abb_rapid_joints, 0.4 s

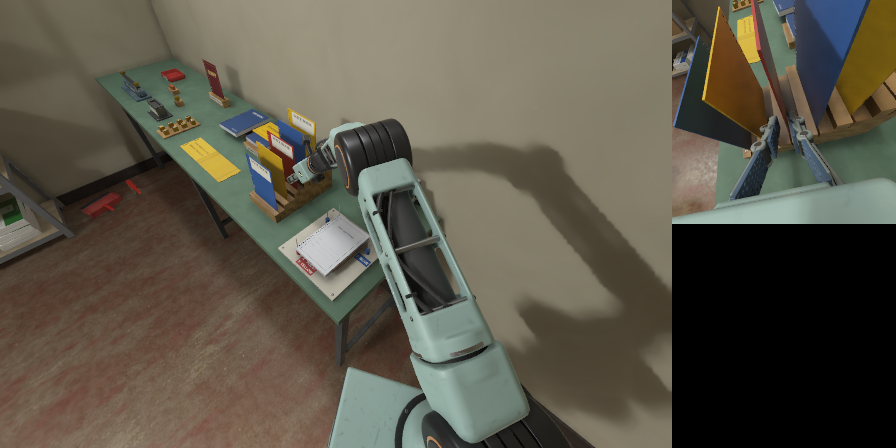R joints -36 63 -8 67 -105 -26 91, 660 504 141, 34 62 -71, 87 -49 0, 18. Torso joints 427. Base. Head 16 50. Camera -6 156 759, 62 18 -77, 28 -96 0
MoveAbsJ [-36.0,63.2,-7.7,66.6,-105.3,-25.8,91.0], vmax, fine, tool0;
g_MoveTo 18.0;
Set_torso [426.8];
Set_base [0.0,0.0,0.0];
Set_head [16.1,50.0];

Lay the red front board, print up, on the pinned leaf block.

MoveAbsJ [-36.0,63.0,-7.8,66.7,-105.4,-25.9,91.0], vmax, fine, tool0;
g_MoveTo 0.0;
Set_base [0.0,-0.1,0.0];
Set_head [16.0,50.0];
